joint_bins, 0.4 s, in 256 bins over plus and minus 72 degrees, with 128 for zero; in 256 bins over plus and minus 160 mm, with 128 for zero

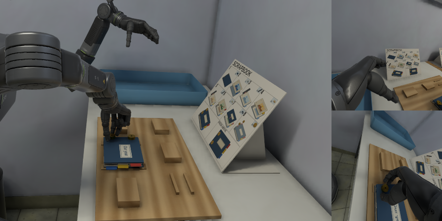R joints 133 43 -128 123 94 -30 15, 431 -80 50, 1 0 -100, 48 88 0, 32, tips 15 23 124, 24 70 125, 6 71 126, -10 41 65, -21 40 59. L joints 65 42 3 101 76 -87 38, 547 283 292, 21 -73 -65, -96 -3 -28, 96, tips 15 12 123, 21 -106 124, 4 -106 125, -13 -107 122, -28 -104 102. Torso joints 183. Base. Camera 405 -1064 521, 18 92 -36, 98 -16 10

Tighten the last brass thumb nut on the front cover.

90 132 171 106 163 88 44 86 128 128 128 128 128 128 128 128 128 128 128 129 128 128 128 127 128 128 128 128 129 128 255 128 128 128 128 128 128 128 128 128 128 128 128 128 128 128 130 128 128 128
